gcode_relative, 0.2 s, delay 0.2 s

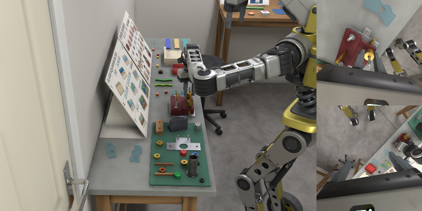R 339 36 363, 0 0 -100, 0 100 0, 110. L 417 253 66, 0 0 -100, -58 -81 0, 26. Camera -366 1484 889, 53 -67 -52, -78 -62 1

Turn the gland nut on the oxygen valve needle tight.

T2 G91 G1 X0.0 Y0.0 Z0.0 A0.0 B0.0 C0.0 S40.6
